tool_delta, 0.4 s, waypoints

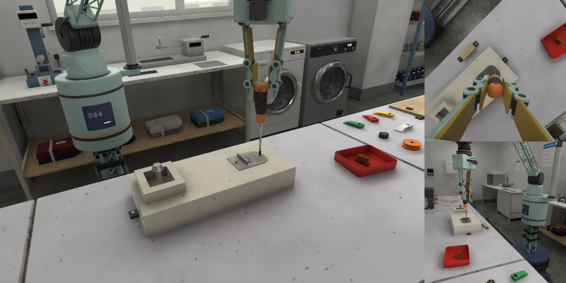R 114 214 686, 0 100 0, 90 0 -44, 31. Camera 461, -2 45 89, 100 5 0

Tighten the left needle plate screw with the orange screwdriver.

R500500501500500578469
